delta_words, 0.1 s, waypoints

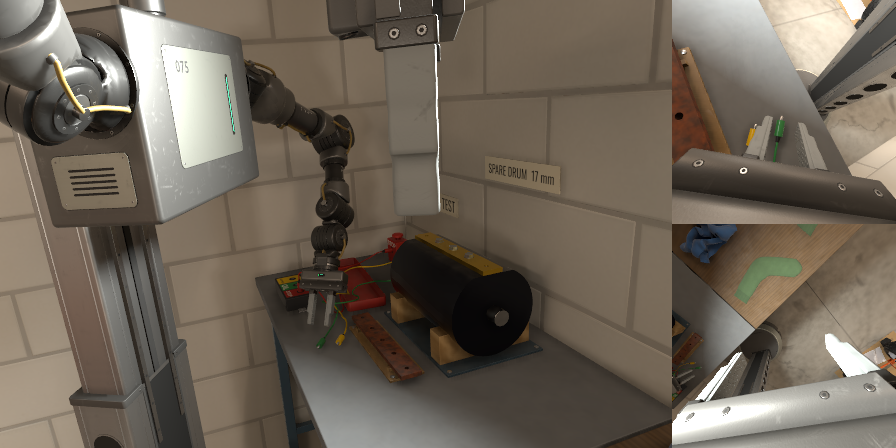R 46 43 267, 0 100 0, -21 0 -98, 110. L -87 512 1004, -19 82 -54, -95 0 32, 33. Base. Camera 577, -2 26 96, 100 9 0

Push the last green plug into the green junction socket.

R right 0 L left 1 down 39 B500500500
